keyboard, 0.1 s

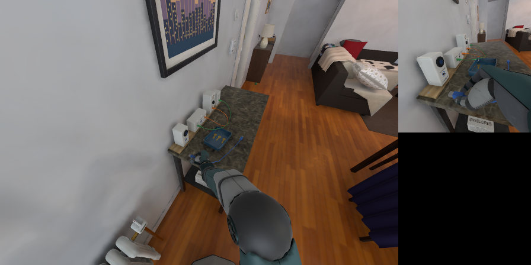R -29 671 460, -63 67 39, 53 0 85, 3, tips 17 34 124, 16 60 125, 7 45 63. Base. Head 75 45. Camera 769, 0 71 71, 100 0 0

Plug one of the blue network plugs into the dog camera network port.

> d6 x3
